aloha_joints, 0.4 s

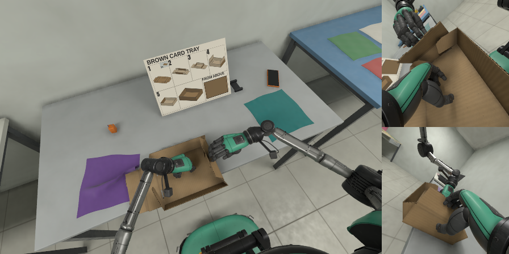R joints 28 43 -40 92 118 -60 -82, 423 -68 896, 1 56 -83, 2 83 56, 55, tips 15 11 124, 21 81 125, 4 82 125, -12 83 121, -28 84 110. L joints 33 34 -45 92 73 -68 -55, 436 83 817, 0 0 -100, -6 100 0, 27, tips 16 -18 124, 15 -75 125, 6 -44 73, -10 -40 64, -21 -39 58. Torso joints 313. Base. Camera 201 111 1601, 49 -15 -86, -34 -94 -4
[0.571, 0.598, -0.779, 1.599, 1.282, -1.193, -0.964, 0.28, 0.016, -0.018, 0.124, 0.015, -0.075, 0.125, 0.006, -0.044, 0.073, -0.010, -0.040, 0.064, -0.021, -0.039, 0.058, 0.490, 0.749, -0.704, 1.604, 2.059, -1.043, -1.439, 0.57, 0.015, 0.011, 0.124, 0.021, 0.081, 0.125, 0.004, 0.082, 0.125, -0.012, 0.083, 0.121, -0.028, 0.084, 0.110, 0.313, 0.000, 0.000, 0.000]

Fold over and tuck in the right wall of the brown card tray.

[0.558, 0.592, -0.781, 1.571, 1.290, -1.177, -0.995, 0.29, 0.015, -0.017, 0.125, 0.015, -0.076, 0.125, 0.006, -0.044, 0.073, -0.010, -0.040, 0.064, -0.021, -0.040, 0.057, 0.523, 0.761, -0.724, 1.642, 2.015, -1.028, -1.369, 0.58, 0.015, 0.011, 0.124, 0.022, 0.083, 0.125, 0.004, 0.082, 0.125, -0.012, 0.083, 0.121, -0.028, 0.084, 0.110, 0.313, 0.000, 0.000, 0.000]
